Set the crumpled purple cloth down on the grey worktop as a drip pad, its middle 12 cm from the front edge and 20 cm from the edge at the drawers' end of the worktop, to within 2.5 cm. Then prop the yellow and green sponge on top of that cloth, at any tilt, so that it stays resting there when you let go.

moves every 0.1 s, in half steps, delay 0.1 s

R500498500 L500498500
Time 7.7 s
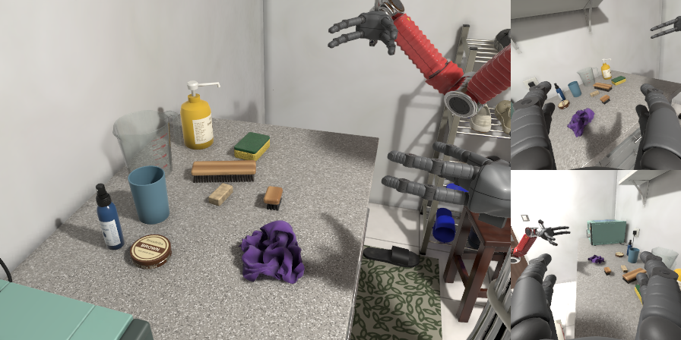C533 R562578511452507412412501548126t518426647i518574647m482574647r482426647e646624530 L558589388431507572570529565126t518574647i518426647m482426647r482574647e653634309

R493502483502502499500t500504500i500496500m500496500r500504500
R481510456505504496500t500505500i500495500m500495500r500505500
R471516430506506493500
R462520414508508492500t500507502i500489503m500489503r500511503
R459522409510508492500t500499500i500499500m500499500r500501500
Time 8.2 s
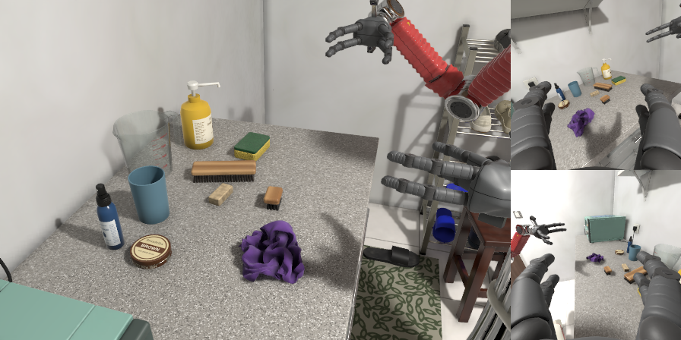C533 R557581500450512414414502551121t518431647i518568647m482568647r482432647e646626528 L558589388431507572570529565126t518574647i518426647m482426647r482574647e653634309

R459524407511510491500t500502501i500495501m500495501r500505501
R458524405513512490500t500508502i500486502m500486502r500514502
R459522407513512490500t500501500i500500499m500500499r500500499
R458524409514512487500t500497498i500507498m500507498r500493498
R457526408514514487500e452494494
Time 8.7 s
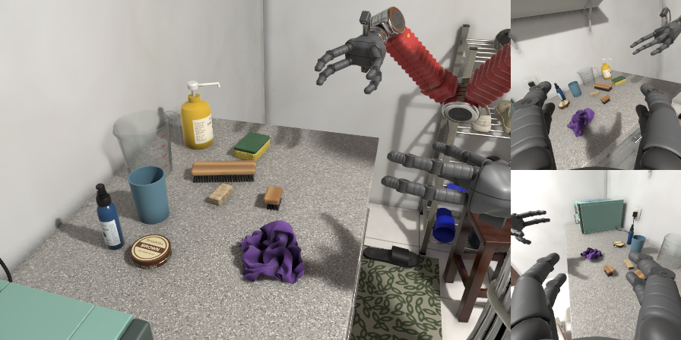C533 R545589474444527422419504559107t518436649i518559649m482559649r482441649e641626526 L558589388431507572570529565126t518574647i518426647m482426647r482574647e653634309

R458526409514514487500e443498483
R459526409514512487500e433496476
R458526409514512487500e426498464
R458528409514514487500e423502450
R457530408514514487500e423504437
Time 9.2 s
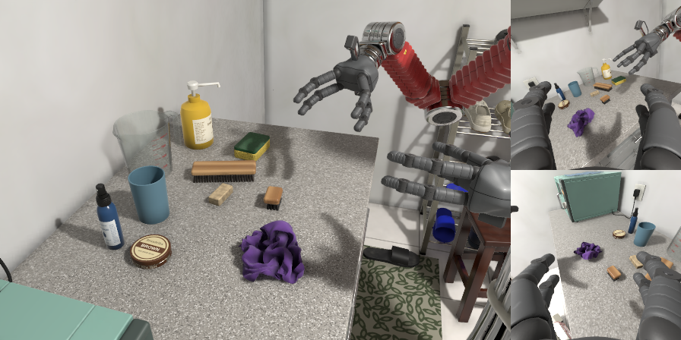C533 R533597449439543433428504569121t518432646i518568647m482568647r482432647e625625521 L558589388430507572570529565126t518574647i518426647m482426647r482574647e653634309

R456532410514514487500e427502429
R456534412514512487500e432500422
R458538411515512489500e439500417
R457540414513510490500e450498417
R457542414511510491500
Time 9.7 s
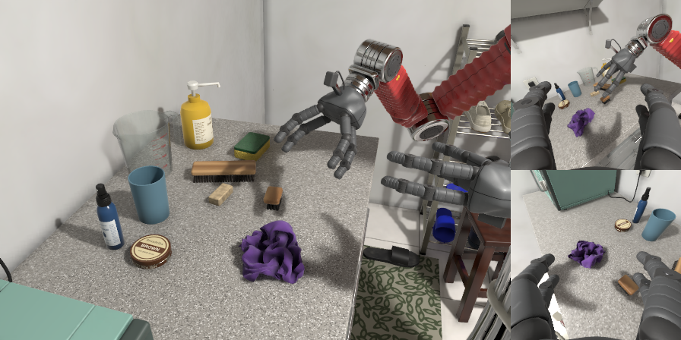C533 R519610423438560449437502578121t518432646i518568647m482568647r482432647e603626496 L558589388430507572570529565126t518574647i518426647m482426647r482574647e653634309

R457546418510510492500
R458552426510508492500
R464554441507506495500
R474552459e501506461
R484536478e506508478
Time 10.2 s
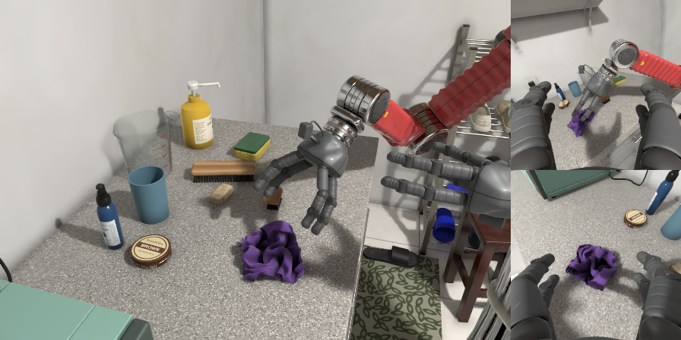C533 R509623406439567457442500582121t518432646i518568647m482568647r482432647e596624482 L558589388431507572570529565126t518574647i518426647m482426647r482574647e653634309

R495514493e503504492
hold
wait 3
R503496501
R503494501
hold
